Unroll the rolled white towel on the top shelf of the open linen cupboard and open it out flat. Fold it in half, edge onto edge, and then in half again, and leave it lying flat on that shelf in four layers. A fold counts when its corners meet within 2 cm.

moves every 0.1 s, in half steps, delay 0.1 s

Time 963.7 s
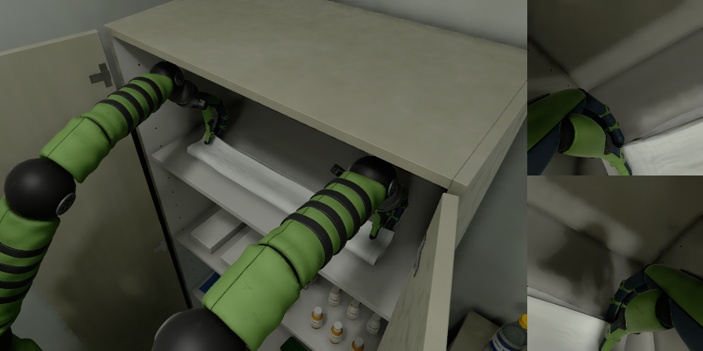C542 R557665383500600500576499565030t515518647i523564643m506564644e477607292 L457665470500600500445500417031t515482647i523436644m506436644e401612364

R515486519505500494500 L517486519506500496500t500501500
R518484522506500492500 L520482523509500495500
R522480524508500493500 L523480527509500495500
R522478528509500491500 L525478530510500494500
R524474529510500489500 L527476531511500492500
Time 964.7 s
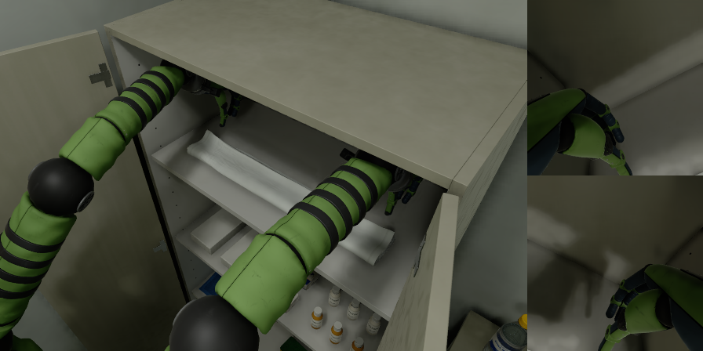C542 R567657395512599511575484564031t514518647i523564644m506564644e479612298 L468657482509599513445516418032t515483647i523436644m506436644e405618370

L502494501503500499500
R499498497
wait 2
R498498499
hold
R495498491501500498500 L492498494501500498500
R492498480502500496500 L481498489
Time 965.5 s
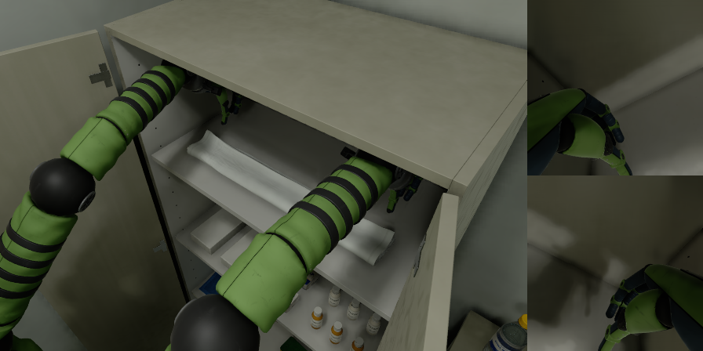C542 R567657395513599511575483564031t514518647i523564644m506564644e479612299 L469656483509599514445517418032t515483647i523436644m506436644e405618370

R484496464504500495500 L464496478504500495500
R479496448505500494500 L449496469509500495500
R477502442505500494500 L444502464509500495500
R480512444505500494500 L449510469508500497500
R489522463504500495500 L465520481504500497500
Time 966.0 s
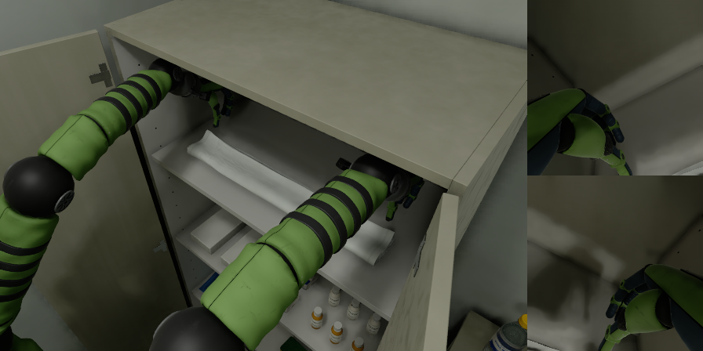C542 R564657386517597515574477563031t515518647i523564644m506564644e474605288 L460657477513597519446523419032t515483647i523436644m506436644e397608361

R500532482 L481530498
R508532497 L494534508501500498500
R513532504 L500536518
R514528509 L503532517
R514524509 L506528514
